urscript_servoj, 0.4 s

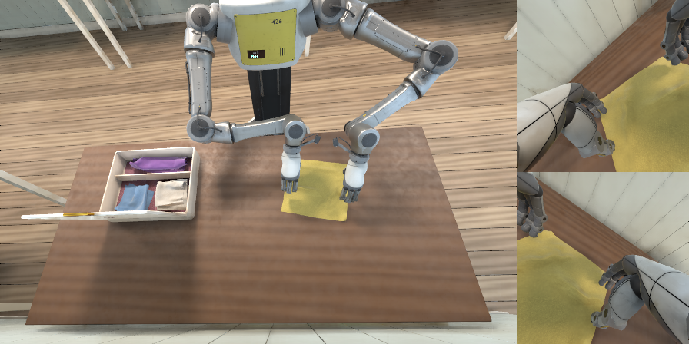R joints 60 16 -77 104 25 -102 104, 579 76 53, 0 0 -100, 98 -20 0, 53, tips 13 16 134, 25 85 135, 6 86 135, -11 85 132. L joints 53 69 -79 117 31 -49 71, 623 271 52, 1 0 -100, -98 20 -1, 53, tips 13 -16 134, 25 -85 135, 6 -85 135, -11 -86 131. Torso joints 713. Base. Camera 997 13 999, -44 -7 -89, 2 100 -9
servoj([1.0497, 0.2868, -1.3411, 1.8151, 0.4304, -1.7719, 1.8078]) # right
rq_move(125) # right
set_thumb([0.013, 0.016, 0.134]) # right
set_index([0.025, 0.085, 0.135]) # right
set_middle([0.006, 0.086, 0.135]) # right
set_ring([-0.011, 0.085, 0.132]) # right
servoj([0.9245, 1.2124, -1.3744, 2.0452, 0.5495, -0.8601, 1.2431]) # left
rq_move(124) # left
set_thumb([0.013, -0.016, 0.134]) # left
set_index([0.025, -0.085, 0.135]) # left
set_middle([0.006, -0.085, 0.135]) # left
set_ring([-0.011, -0.086, 0.131]) # left
set_torso([0.713])
set_base([0.000, 0.000, 0.0000])

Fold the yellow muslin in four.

servoj([1.0474, 0.2904, -1.3410, 1.8178, 0.4288, -1.7706, 1.8070]) # right
set_thumb([0.013, 0.017, 0.134]) # right
set_middle([0.006, 0.085, 0.135]) # right
servoj([0.9243, 1.2102, -1.3742, 2.0450, 0.5483, -0.8620, 1.2442]) # left
set_ring([-0.011, -0.087, 0.131]) # left
set_base([0.000, 0.000, -0.0001])
